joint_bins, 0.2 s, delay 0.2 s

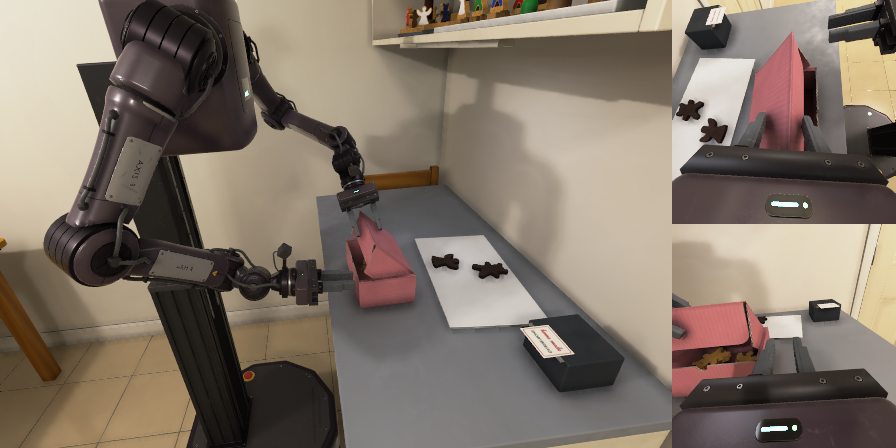R joints -33 24 -48 92 58 24 25, 313 -153 132, 99 1 -11, 1 -100 -1, 25. L joints 20 47 -56 106 -41 -15 16, 392 38 155, 18 -64 -74, -97 -1 -23, 51. Torso joints 916. Base. Camera 253 -790 607, 5 89 -46, 99 -9 -6

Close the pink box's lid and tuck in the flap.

128 128 128 128 128 128 128 59 117 130 119 129 164 127 98 93 128 128 128 128
